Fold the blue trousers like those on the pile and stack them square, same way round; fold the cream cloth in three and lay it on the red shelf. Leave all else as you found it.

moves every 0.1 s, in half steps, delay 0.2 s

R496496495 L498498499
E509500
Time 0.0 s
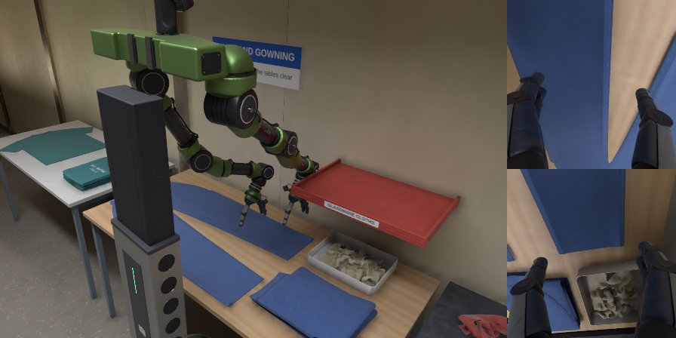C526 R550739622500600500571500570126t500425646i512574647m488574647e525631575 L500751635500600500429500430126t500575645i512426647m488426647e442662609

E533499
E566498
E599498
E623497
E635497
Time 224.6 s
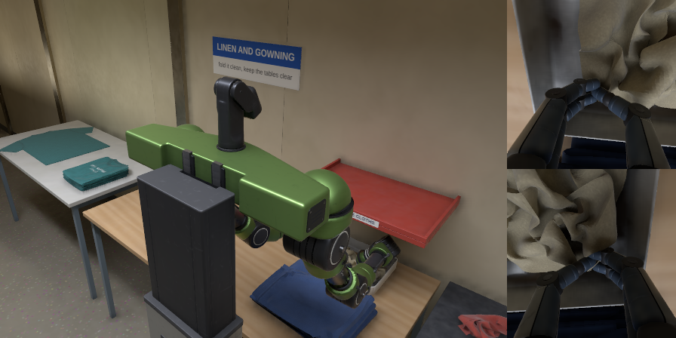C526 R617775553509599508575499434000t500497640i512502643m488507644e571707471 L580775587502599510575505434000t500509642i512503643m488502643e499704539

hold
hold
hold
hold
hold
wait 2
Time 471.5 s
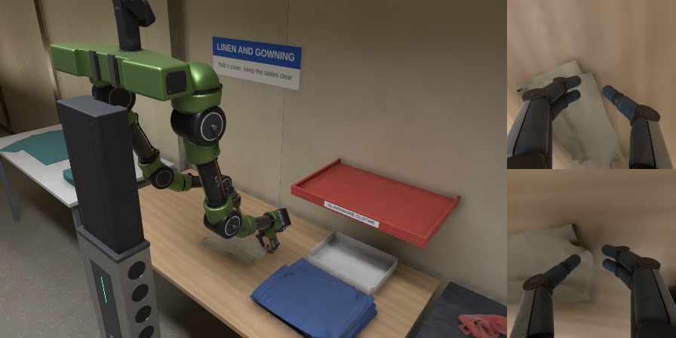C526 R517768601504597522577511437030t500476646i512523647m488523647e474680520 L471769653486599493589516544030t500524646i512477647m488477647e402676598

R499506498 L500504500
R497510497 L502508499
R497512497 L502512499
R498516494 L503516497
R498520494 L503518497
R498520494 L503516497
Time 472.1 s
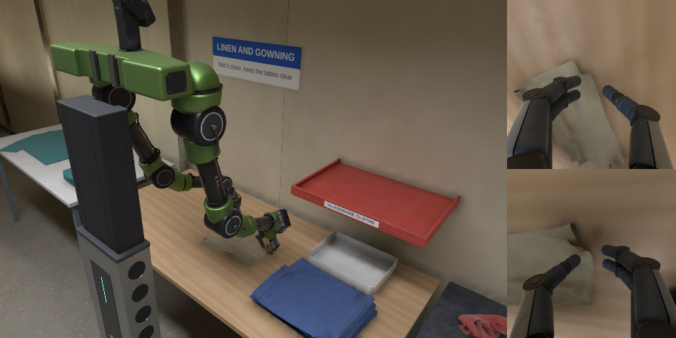C526 R517770601504598522577511437030t500476646i512523647m488523647e475680520 L472770653486599493589516544030t500524646i512477647m488477647e404676599

R498518494 L503514497
R499514496499502498500 L502512499
R497510497 L500510497
hold
R499502498500500500500
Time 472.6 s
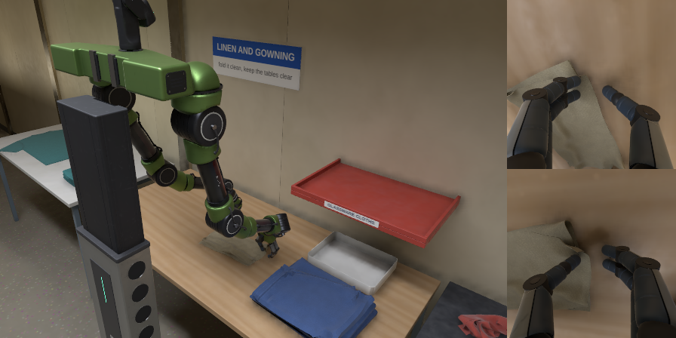C526 R517774600504598522576511436030t500476646i512523647m488523647e476680521 L472774653486599493589516544030t500524646i512477647m488477647e406675601

R499500498
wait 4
L499500498
R499500498
L499502498
R500500500 L497502500
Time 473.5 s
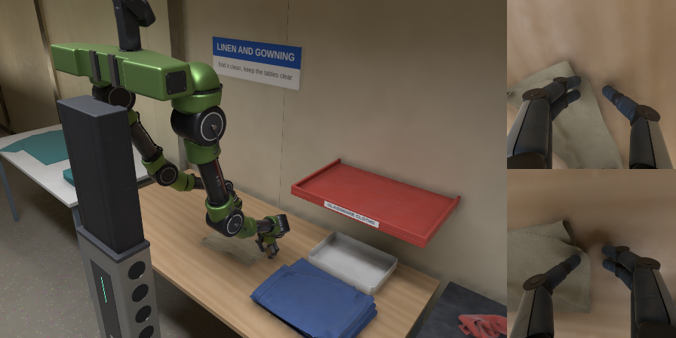C526 R517774600504598521576511436030t500476646i512523647m488523647e476680521 L472775653486599493589516544030t500524646i512477647m488477647e406674601

L497504500
R498502501
hold
L496500498
R499500498
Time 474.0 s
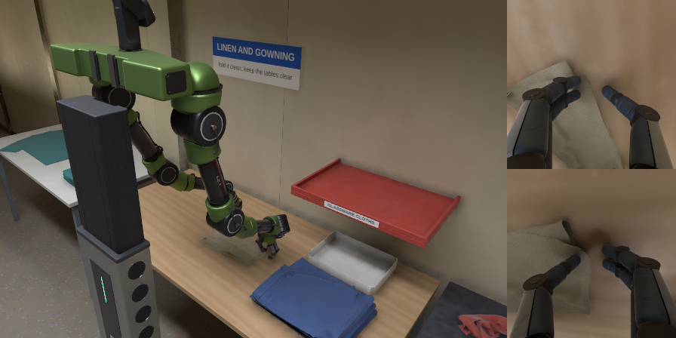C526 R517775600504598521576511436030t500476646i512523647m488523646e476680522 L473775653486599493589515544030t500524645i512477647m488477647e407674601

Lt500501500
L499502498
hold
R497502500
Rm500501501
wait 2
Rt500505500i500495500m500496501 L496502498t500496501i500505500m500505500
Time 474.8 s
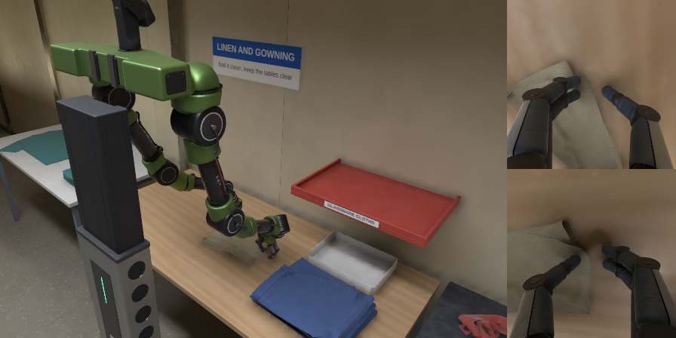C526 R517775600504598521576510436030t500476646i512523647m488523646e476680522 L473775653486599493589515544030t500524645i512477647m488477647e407674602

R496500501501500502500 L495502497497500503500
R494502502t500505500i500494500m500495500 L492502496t500496500i500505500m500505500
R491502505503500503500t500505500i500494500m500495500 L490502495497500505500t500495500i500505500m500505500
R491500505t500505500i500494500m500495500 L489502493497500505500t500495500i500505500m500505500
R491500505503500503500t500505500i500494500m500495500 L489500493498500507500t500495500i500505500m500505500
R493500504t500505500i500494500m500495500 L490500495498500507500t500495500i500505500m500506500
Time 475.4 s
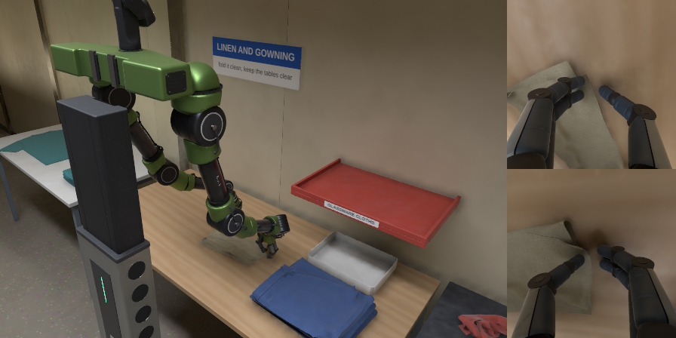C526 R516775600503598522576512436015t500483646i512515647m488517646e476680522 L472775653484598492588518543016t500517645i512484647m488484647e407674602

R493498504503500503500t500505500i500494500m500495500 L490500495498500507500t500495500i500505500m500506500
R493498504t500505500i500494500m500496501 L492498496497500505500t500496500i500506500m500506500
R493498504t500505500i500494500m500496500 L492498496497500505500t500496500i500506500m500506500
R493500504503500500500t500505500i500494500m500495500 L492498496497500505500t500496501i500506500m500506500
R493500504504500502500t500505500i500494500m500494500 L492500496497500505500t500495500i500506499m500506499
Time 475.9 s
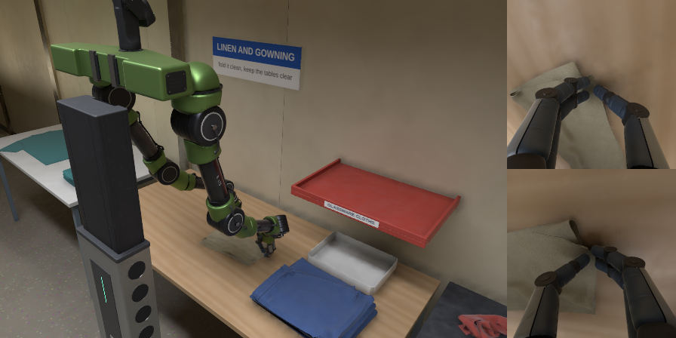C526 R515775602502597523576514437001t500491646i512506647m488511647e476680522 L470775652480597490587522543001t500510645i512492647m488492647e408674602

R493500504t500506500m500495500 L492500494497500505500t500495500i500506500m500506500
R493500504t500506500m500495500 L493500495497500505500t500494500i500505500
R494500502501500502500m500494500 L493500495t500498499i500501499m500501499
Rt500508496i500492496m500494498 Lt500487494i500510495m500510495
R497502500t500519489i500484491m500486493 Lt500477487i500518490m500519490
